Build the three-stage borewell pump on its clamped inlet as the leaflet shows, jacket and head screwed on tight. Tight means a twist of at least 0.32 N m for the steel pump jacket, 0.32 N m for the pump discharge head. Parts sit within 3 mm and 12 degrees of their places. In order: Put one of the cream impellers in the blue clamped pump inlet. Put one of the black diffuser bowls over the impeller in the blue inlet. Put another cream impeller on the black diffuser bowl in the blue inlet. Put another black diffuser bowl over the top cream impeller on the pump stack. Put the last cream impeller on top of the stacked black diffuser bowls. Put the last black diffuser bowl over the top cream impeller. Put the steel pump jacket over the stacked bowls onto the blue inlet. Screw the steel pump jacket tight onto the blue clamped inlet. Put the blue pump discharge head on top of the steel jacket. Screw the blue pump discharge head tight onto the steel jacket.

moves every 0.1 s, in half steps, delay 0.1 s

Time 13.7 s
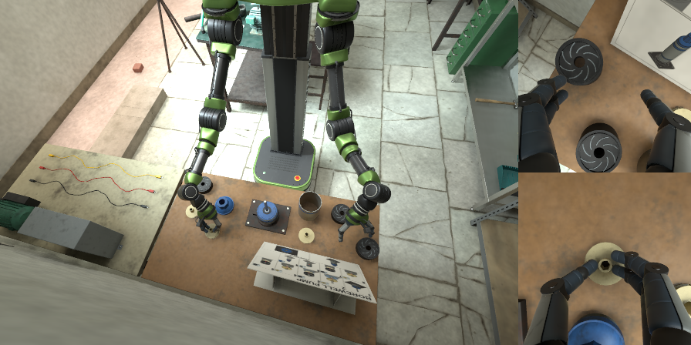C561 R414780324492591459402500520015t500483646i512516647m488516647e427706430 L575768309509590457402500480106t500562645i512439647m488439647e569726421

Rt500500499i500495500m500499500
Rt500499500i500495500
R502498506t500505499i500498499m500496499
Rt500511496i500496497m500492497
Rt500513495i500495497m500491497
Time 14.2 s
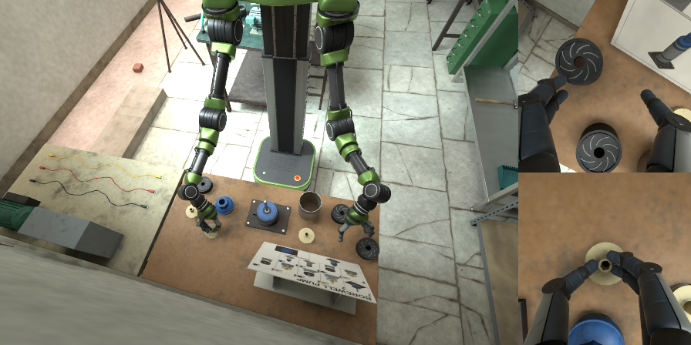C561 R414780324492591459402500520012t500484646i512511647m488515647e427707430 L575768309509590457402500480106t500562645i512439647m488439647e569726421

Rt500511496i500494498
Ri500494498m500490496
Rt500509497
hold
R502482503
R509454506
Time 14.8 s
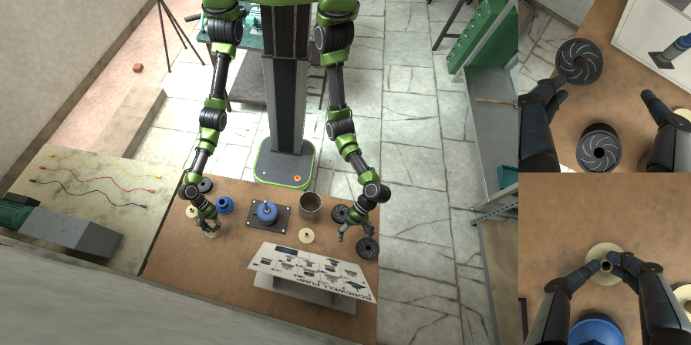C561 R414780324492591459402500520009t500486645i512511646m488514647e427707430 L575768309509590457402500480106t500562645i512439647m488439647e569726421

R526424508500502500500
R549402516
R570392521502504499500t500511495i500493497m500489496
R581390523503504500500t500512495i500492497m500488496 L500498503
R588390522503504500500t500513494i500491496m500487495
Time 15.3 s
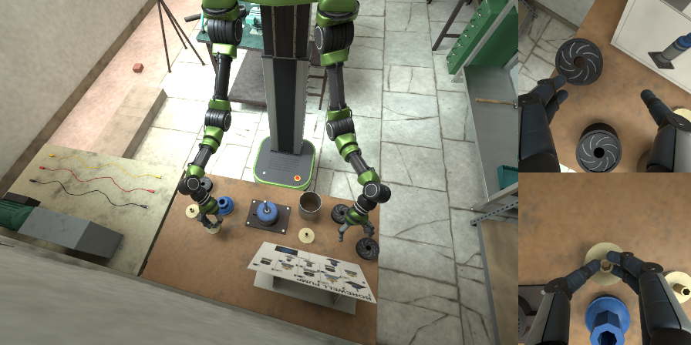C561 R421765326492591459402500521009t500487645i512511646m488514647e431714436 L575768309509590457402500480106t500562645i512439647m488439647e569726421

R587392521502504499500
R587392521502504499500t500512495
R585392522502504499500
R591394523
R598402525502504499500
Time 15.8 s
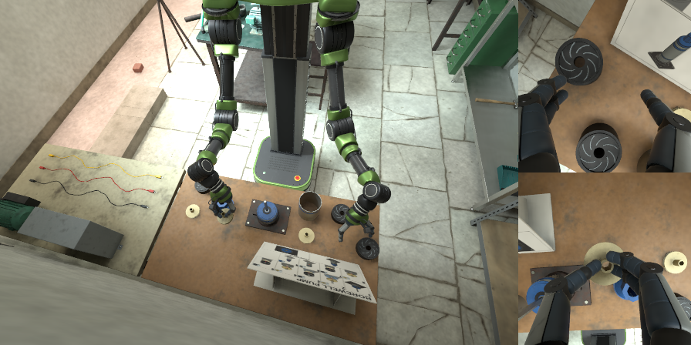C561 R439742330490592461403500524008t500488644i512511646m488515647e440718437 L575768309509590457402500480106t500562645i512439647m488439647e569726421

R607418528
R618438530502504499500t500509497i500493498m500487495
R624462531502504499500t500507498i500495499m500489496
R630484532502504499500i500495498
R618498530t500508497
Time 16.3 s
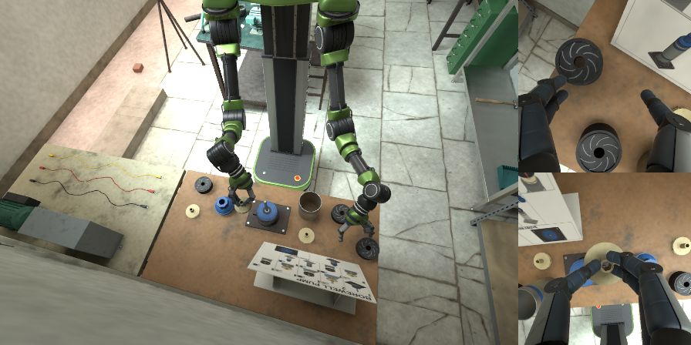C561 R463726336490592462404500526009t500487645i512511646m488515647e450718436 L575768309509590457402500480106t500562645i512439647m488439647e569726421

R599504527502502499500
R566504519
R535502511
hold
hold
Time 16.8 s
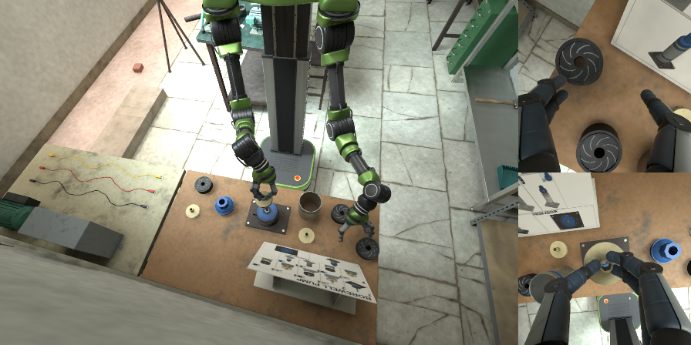C561 R482726340489592463404500528009t500487645i512511646m488514647e460719439 L575768309509590457402500480106t500562645i512439647m488439647e569726421

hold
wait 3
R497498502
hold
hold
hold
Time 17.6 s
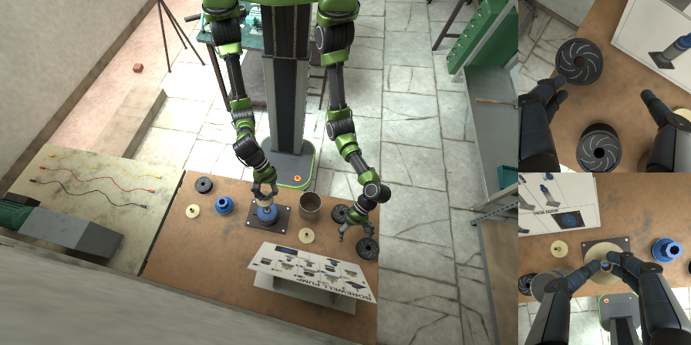C561 R482726340489592463404500528009t500487645i512511646m488514647e459719439 L575768309509590457402500480106t500562645i512439647m488439647e569726421

R500500500502508506500 L509502496499492498500
R500502497503516510500 L522506489497484500500
R504506495504520512500 L536512478497472500500
R502510496504518509500 L546516474497466500500
R502516499503512508500 L549518469497462500500
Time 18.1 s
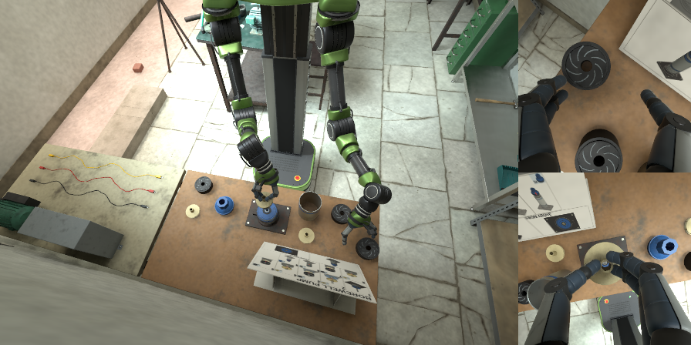C561 R483727339481592467407494537009t500487645i512511646m488514647e462718438 L581770306514589458405500467106t500562645i512439647m488439647e569725420

R498524501 L548520470497462500500
R498538504 L540530473499470498500
R498550504 L529540479499480498500
R498560504 L517546485
R497568502 L510542490499498498500t500495500i500504500m500504500
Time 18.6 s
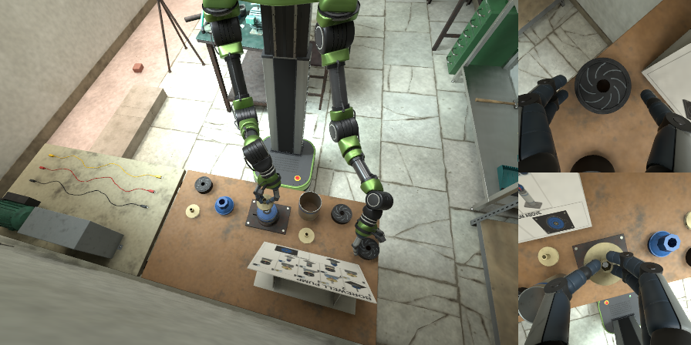C561 R483736339478592468408492539009t500487645i512511646m488514647e462720441 L589777300523589461414500449106t500562645i512439647m488439647e571721415

R497572502 L504528495t500487500i500512500m500512500
R497574502 L500514500499500498500i500512500m500512500
R497572502 L498502501t500488500i500512500m500512500
R497568502 Lt500499500i500506500m500501500
R498556504 Lt500494500i500504500m500504500
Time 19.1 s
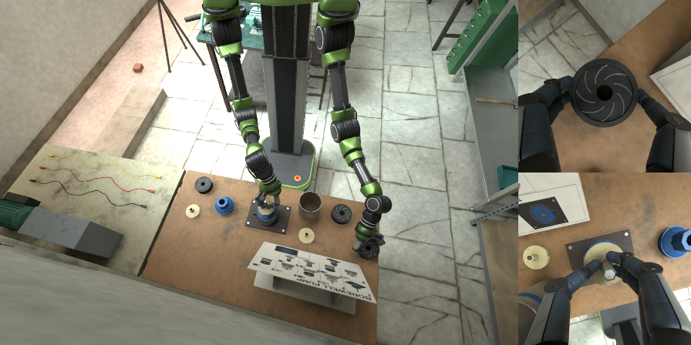C561 R483750339478592468408492539009t500487645i512511646m488514647e462723444 L590781299523589461414500449086t500552645i512449646m488449646e571719414

R498540501t500506498i500497499m500492497 Lt500488500i500508500m500509500
R498520501499502498500t500502499i500499500m500497499 Lt500483500i500511501m500512501
Rt500499500i500501500m500501500
Rt500498500i500502500m500502500 Lt500483499i500513500m500514500
Rt500497500i500504500m500503500 Li500514500m500515500
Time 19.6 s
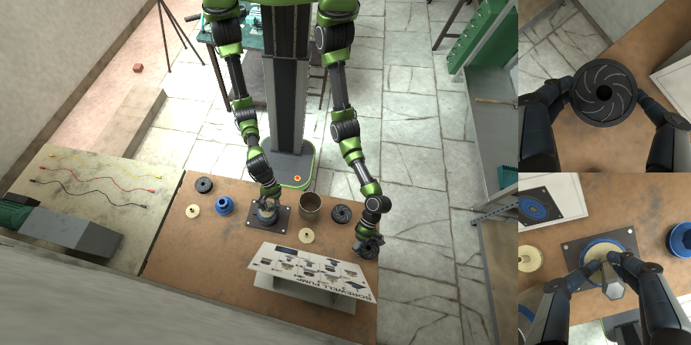C561 R483757339478592468409492540011t500485645i512511646m488515647e461725446 L590781299524589461414500449084t500550645i512449647m488449647e571719414

Rt500496500i500505500m500504500
Rt500488500i500513500m500511499
Rt500490500m500509499
hold
Ri500504500
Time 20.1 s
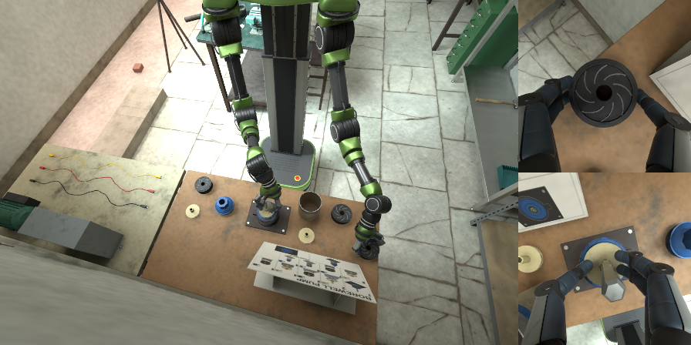C561 R483757339478592468409492540033t500474645i512524646m488525646e461725446 L590781299524589461414500449084t500550645i512450647m488449647e571719414

R501492509 L496490505t500478498i500518499m500519499
R510476527 L489466508498506501500t500466494i500527497m500529497
R514454549 L472440513498512501500t500463493i500530496m500531496
R507436574 L442426525498520501500t500463493i500531496m500532496
R484434581 L412426539500524500500
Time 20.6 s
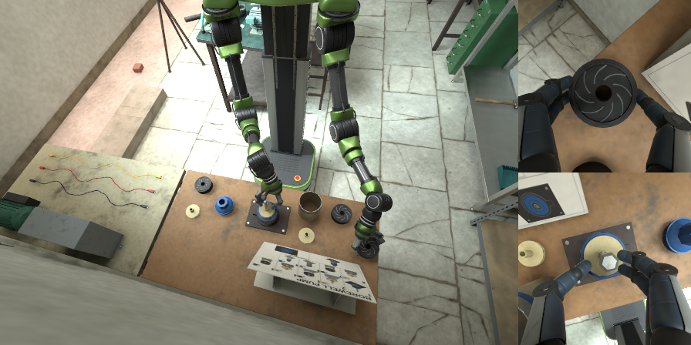C561 R484751346478592468409493540036t500473645i512526646m488527646e461727450 L586774301521589459411500454082t500549645i512450647m488449646e570722417

R440460564500496500500 L394428545500526500500
R398492537499494498500 L388432547500524500500
R371518517499492498500 L385434546500524500500
R363526506499494498500 L384436548502526499500
R362528504499494498500 L385434546502526499500
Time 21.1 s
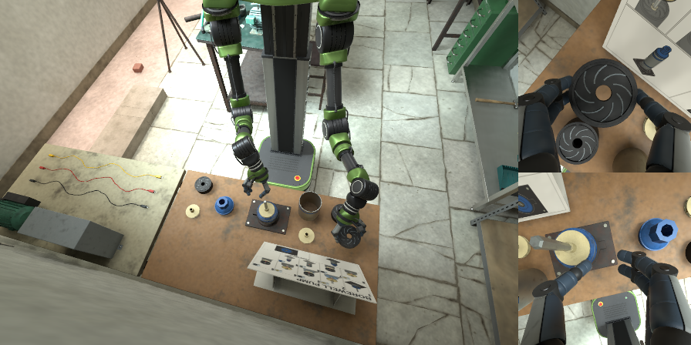C561 R465748353481592466407494536037t500473645i512526646m488527646e453732457 L562760310513588455404500471082t500549645i512450647m488449646e562728424

R365528505499494498500 L387434548501526502500
R365530505498492497500 L387432548501526502500
R365530505498492497500 L385434549501526502500
R364528503498492497500 L385434549500526500500
R364528503499494498500 L387434548500524500500
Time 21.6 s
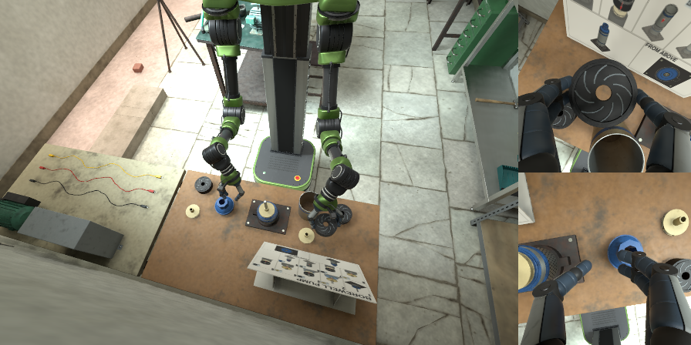C561 R439754353484592464405496532037t500473645i512526646m488527646e444733459 L540747318506589454401500488082t500549645i512450647m488449646e557730426

R365528505499494498500 L387434548500524500500
R365530505499494498500 L385434546501526502500
R366528503499492498500 L385436546501526502500
R366528503499492498500 L384442548500526500500
R368528502499494498500 L382452549500526500500
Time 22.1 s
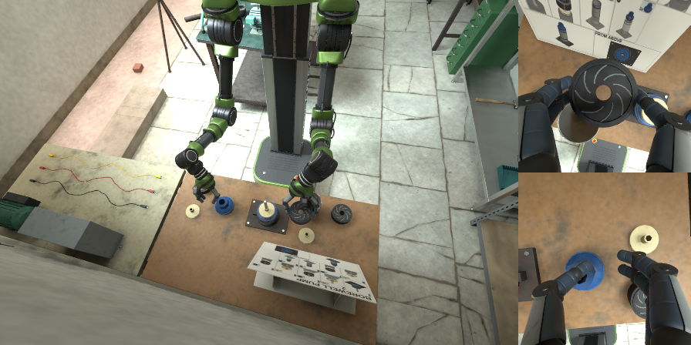C561 R407761353488592462403498526037t500473645i512526646m488527646e430729456 L513733329496589454400500509082t500549645i512450647m488449646e547729425

R376526504499494498500 L381464550500526500500
R396520504499494498500 L379476551501526502500
R422514505497496500500 L385488549501524502500
R455508503 L403498543501520502500
R482502503 L429502532500516500500
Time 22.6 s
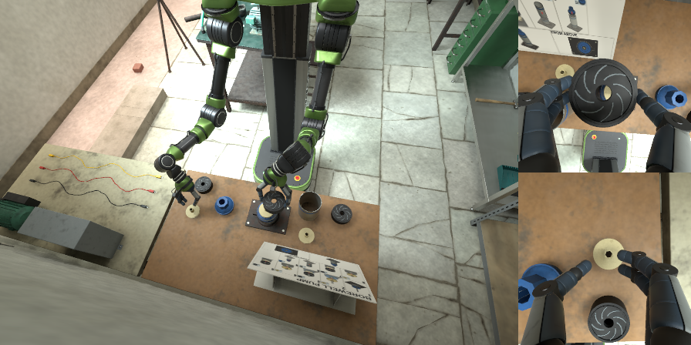C561 R387766353491592461403500522037t500473645i512526646m488527646e420724452 L489728337489589455403500525082t500549645i512450647m488449646e539727425

L460502519
L484500509
hold
hold
hold
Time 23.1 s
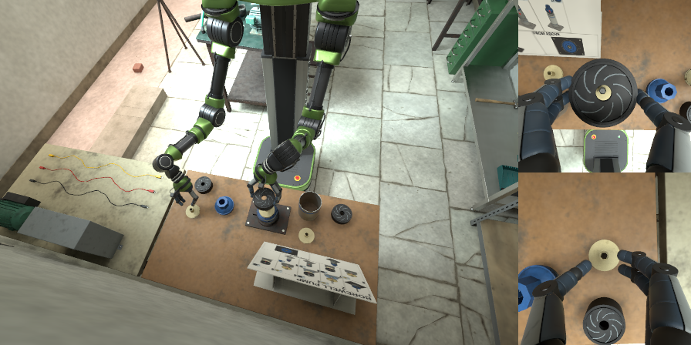C561 R386766353491592461403500522037t500473645i512526646m488527646e419724452 L482729340487589456405501530082t500549645i512450647m488449646e535727426

hold
hold
L504498502
R506498501 L506500501
hold
L504498502
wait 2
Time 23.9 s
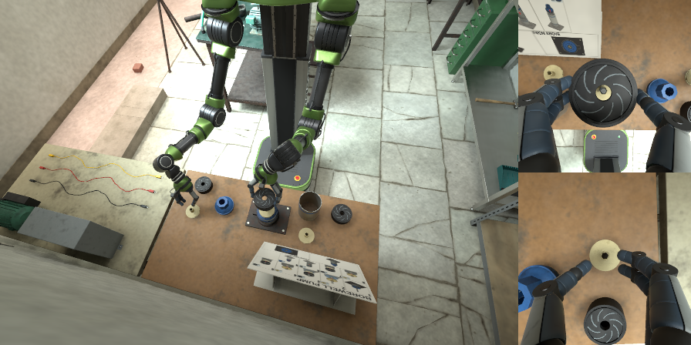C561 R386766353491592461403500522037t500473645i512526646m488527646e420724452 L482729340487589456405500530082t500549645i512450647m488449646e536727426

hold
R500514497 L501504502502500499500t500466494i500528497m500528497
R500532493 L500512500t500471496i500524498m500524498
R499548491 L500522500503500500500t500475498i500521499m500521499
R499554491500498500500 L500530500t500477498i500519499m500519499
R500550493 L501544502t500479499i500518499
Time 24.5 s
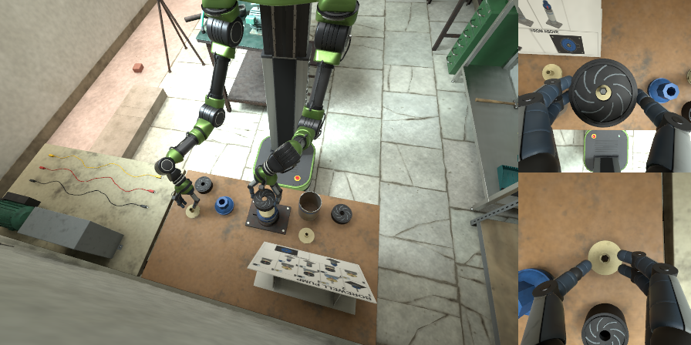C561 R386772351491592461403500522037t500473645i512526646m488527646e419723451 L482731340487589457405500530083t500549645i512450647m488449646e536727426

R500540493500500500500 L502556503t500480499i500517499m500518499
R502524496500502500500 L502566503t500481499i500516499m500517499
R500512497t500504500i500497500m500497500 L504568502i500515500m500516500
R502506499i500496500m500496500 L504570502t500482500
Rt500505500m500496500 L504568502
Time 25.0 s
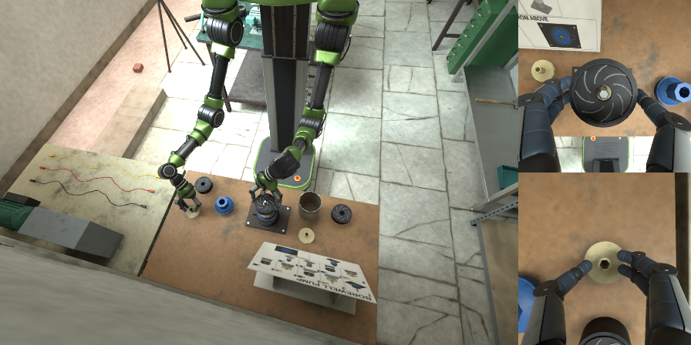C561 R386779350491592461403500523033t500475645i512525646m488525646e418722450 L482744340487590458405500530083t500550645i512450646m488449646e538730430

R501500502500498500500t500504500i500496500m500496500 L501566502t500483500i500514500
Rt500504500i500496500m500496500 L501562502m500515500
Rt500504500i500496500m500496500 L501550502
Rt500504500i500496500m500496500 L502536503t500487500i500510500m500511500
Rt500504500i500496500m500496500 L502518503500502500500t500496500i500504500m500504500
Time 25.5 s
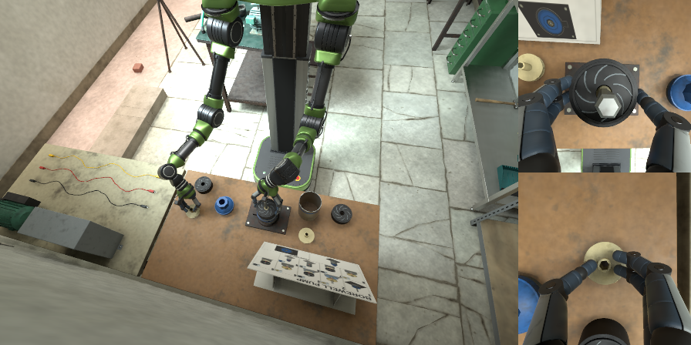C561 R386780350491592461402500522021t500481645i512519646m488519646e418721449 L482758340487590458405500530084t500550645i512450646m488449646e539732434

Rt500504500i500496500m500496500 Lt500501500i500499500m500499500
Rt500504500i500496500m500496500 L501500502500502500500t500502500i500498500m500498500
Rt500505500i500496500m500496500 L501500502500502500500t500503500i500497500m500497500
Rt500499500i500496500m500501500 Lt500504500i500496500m500496500
Rt500499500i500496500 L503498500t500510500i500491500m500491500
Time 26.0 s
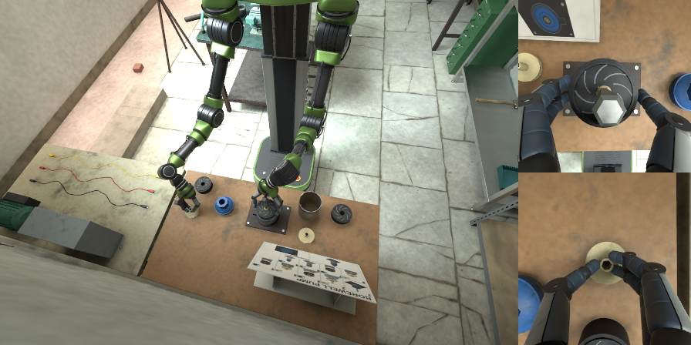C561 R386780350491592461402500522012t500485646i512514646m488516647e418721449 L482759340486590458405500531090t500553645i512447646m488446646e540733435

Rt500506498i500498499m500496499 Li500493500m500494500
Rt500512496i500496498m500492498 Lm500496500
R504496502t500508497m500494498 L502496503
R510474500t500507497i500495498m500492497 L508478521
R520448500500502500500t500508497i500494498m500491497 L517458540
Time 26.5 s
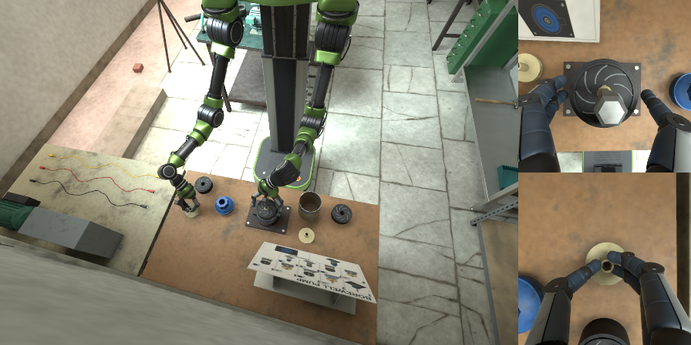C561 R386779350491592461402500522009t500487645i512512646m488516647e418721449 L482759340486590458405500532106t500562645i512440647m488439646e540733435

R548428497 L535434558500498500500
R577420493500504500500 L558424566500496500500
R602420490 L590432548502490499500
R611422489502504499500 L614452524502484499500
R615424488 L630470499504480499500
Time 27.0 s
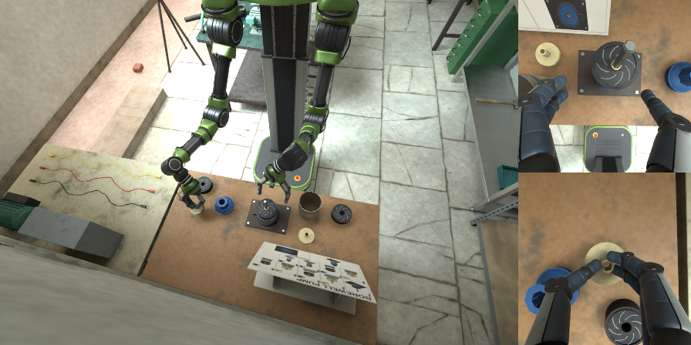C561 R399765349491592461403500524009t500488645i512511646m488516647e424725451 L493746351488589457404500528106t500562645i512439647m488439646e543736441

R614426486502502499500t500509496i500494497m500489496 L637482487504478499500
R614424486502502499500t500507497i500495498m500490497 L640486482504478499500
R613424489 L639486480502478499500
R612424490502504499500 L640486482502478499500
R612424490 L639486480502478499500
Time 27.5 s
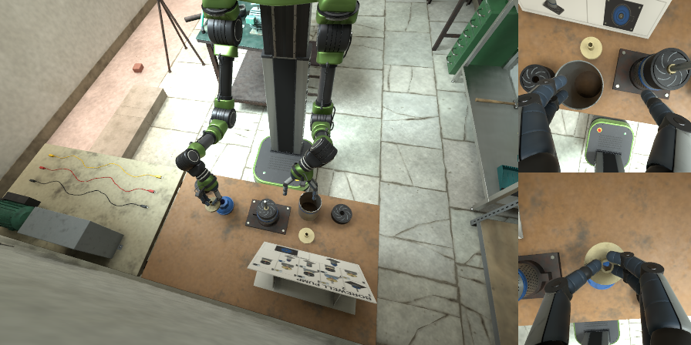C561 R423749346490592463403500525009t500488645i512511646m488515647e433726450 L522742348494590458401500513106t500562645i512439647m488439646e552737442

R613424489500504500500 L637486481503478498500
R613424489 L637486481503478498500
R613428489502502499500 L637494481503478498500
R615432488502502499500 L635506481503476500500
R619440487502504499500 L617538484503474500500
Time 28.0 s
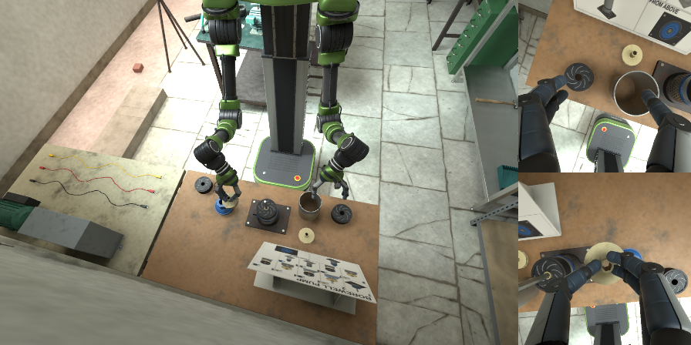C561 R447733344489593464404500528009t500488645i512511646m488515647e443724445 L552740344501591460400500497106t500562645i512439647m488439646e560736440

R624452486 L595572488503472500500
R625468488 L560604494503474498500
R623482489502502499500 L530618498502476499500
R607494491 L510612500502480499500
R584500493499502498500 L500590503502486499500
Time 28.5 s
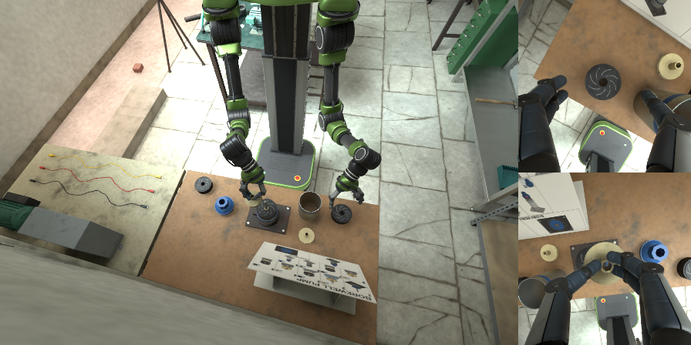C561 R474725341489593465405500530009t500488645i512511646m488515647e454719439 L568758342508592463402499479106t500562645i512439647m488439646e563738444

R552504497 L497556502499492498500
L497526502499496498500
R507498502 L498508504
Ri500496499m500490496
R498498504500500500500
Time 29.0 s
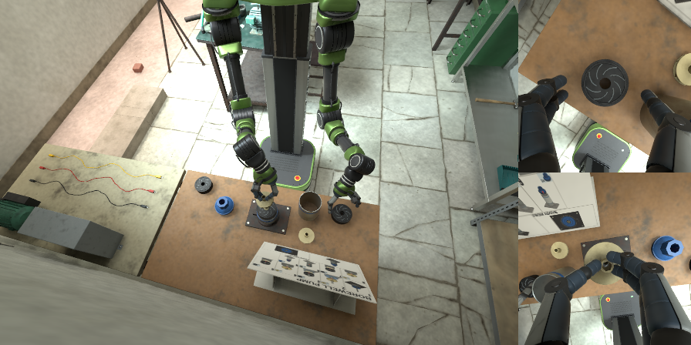C561 R483726340489593465405500531009t500488645i512511646m488515647e460718438 L568768342510593464404500473106t500562645i512439647m488439646e562739449

hold
hold
hold
R495498504 L496496501
L494496502
hold
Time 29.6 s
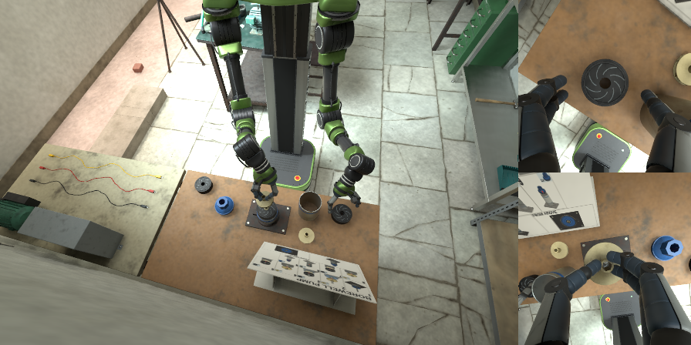C561 R482726340489593465405500531009t500487645i512511646m488515647e460718438 L568768342510593464404500473106t500562645i512439647m488439646e562739449

hold
hold
R501500502502508506500 L500512500500508500500
R502502499503516510500 L502528496500516500500
R505504496503522515500 L504546492500516500500
R505506496503522515500 L506556491500512500500
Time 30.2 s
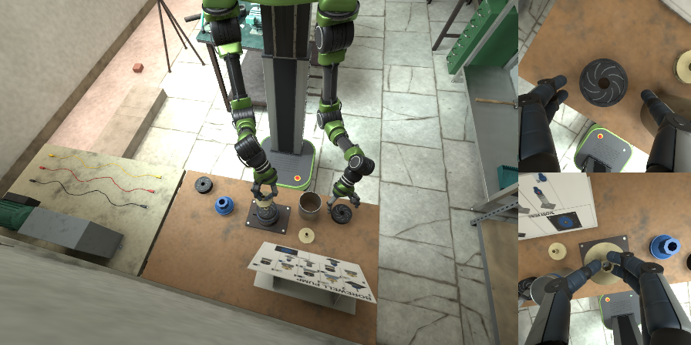C561 R482727340484593467407496536009t500487645i512511646m488515647e462717438 L568771341508593463402500479106t500562645i512439647m488439646e563739448

R504512499m500489495 L504556492500508500500
R500522503502508506500 L501546494t500495500i500504500m500505500
R498534504500502503500 L498528497t500487500i500512500m500512500
R498544504 L497514500500498500500t500487500i500512500m500512500
R498556504 Lt500488500i500512500m500512500
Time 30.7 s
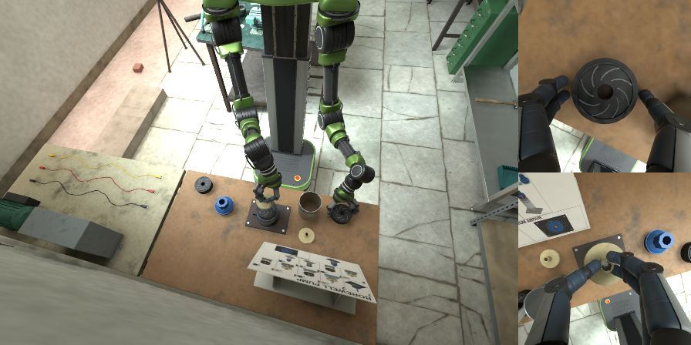C561 R483730339475592470410490543009t500487645i512511646m488515646e464717438 L569781339506593463401500483096t500557645i512444647m488444647e563739447

R500564503 Lt500499500i500501500m500501500
R500568503 Lt500494501i500504501m500505501
R500566503 Lt500488500i500509500m500509500
R498554504 Lt500483499i500512500m500512500
R498540504t500505498i500497499m500492497 Lm500512500
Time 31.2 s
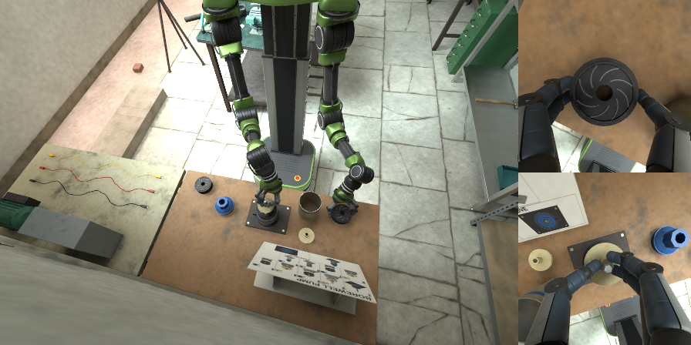C561 R483743339475592470410490543009t500487645i512511646m488515646e463721442 L569781339507593463402500482085t500551645i512450647m488449647e563739447

R498520501500502500500t500502500i500499500m500497499 Lt500483499i500513500m500513500
R498506501t500499500i500501500m500501500 Lt500484500
R500498503500502500500t500498500i500502500m500502500
Rt500497500i500504500m500503500
Rt500496500i500505500m500504500
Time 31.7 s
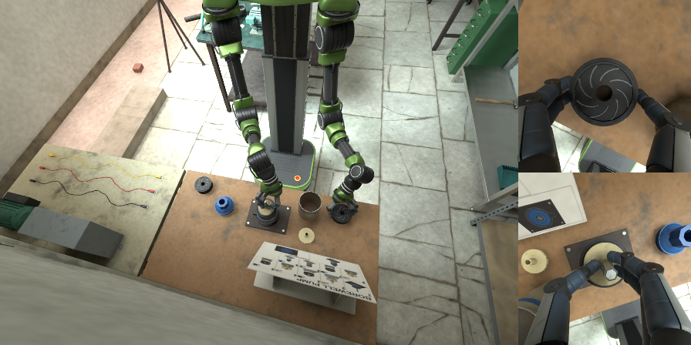C561 R483749339475592470411490544012t500485645i512512646m488517646e463722444 L569781339507593463402500482084t500551645i512450646m488449646e563739447

Rt500489500i500512500m500511500
Rt500490500i500511500m500508500
Rt500492500
hold
R499494508i500502500 L498490501t500478499i500518500m500518500
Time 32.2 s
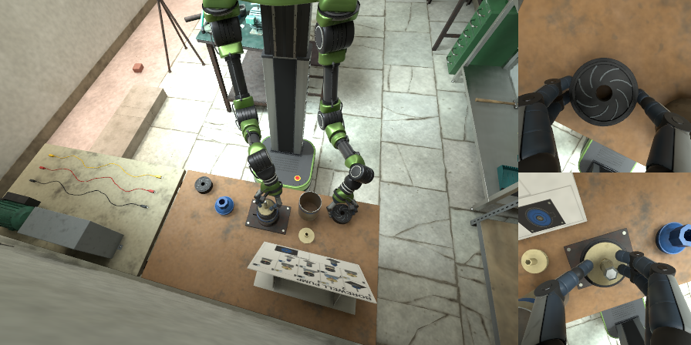C561 R483749339475592470411490544034t500474645i512524646m488526646e463723444 L569781339507593463402500482084t500551645i512450647m488449646e563739447

R506476528 L498462501t500466495i500527498m500527498
R503462552t500494500i500507500m500506500 L498428501t500463493i500529497m500530497
R478460575499502498500t500485500i500515500m500515500 L500392503498502501500t500462493i500530497m500531497
R444476586t500478500i500522500m500522500 L498370504t500463493
R407502580499502496500t500475500i500526500m500526500 L492358503500502500500i500531496
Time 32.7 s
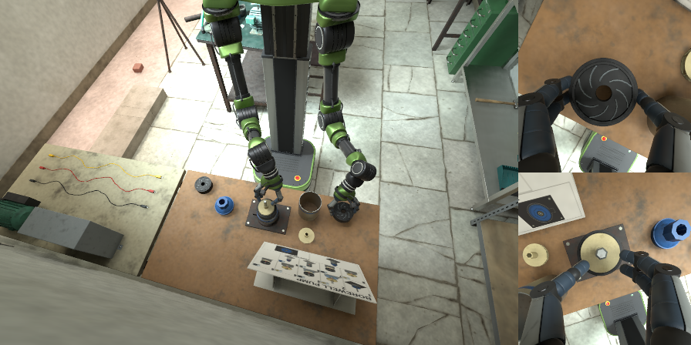C561 R482743348475592470411490544055t500463645i512535646m488535647e461728451 L569769339506593463401500483083t500549645i512450647m488450646e564738445

R386522568499502496500t500479500i500522500m500522500 L477362502
R376536561 L451372501500502500500
R374540557500504497500 L425390503500504500500
R375540559500504497500 L398416505
R375538559499502496500 L378438505
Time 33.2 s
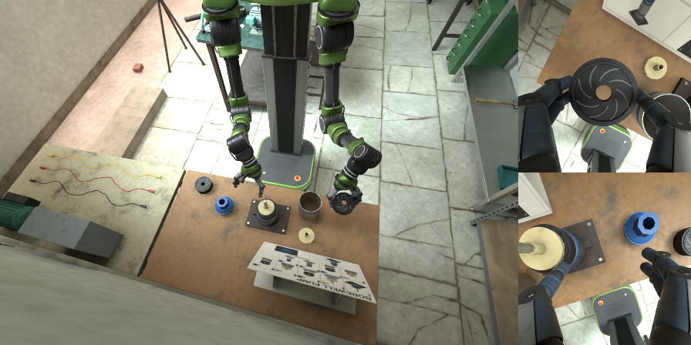C561 R458749361477592469411493546105t500439646i512560647m488561647e450736465 L560742339506592462401500485083t500549645i512450647m488450646e562735436

R375538559498502497500 L364456507500502500500
R375538559498502497500 L360464505
R375540556 L360468505500502500500
R376540558499502498500 L361470507501502502500
R376540558499504498500 L361470507501504502500
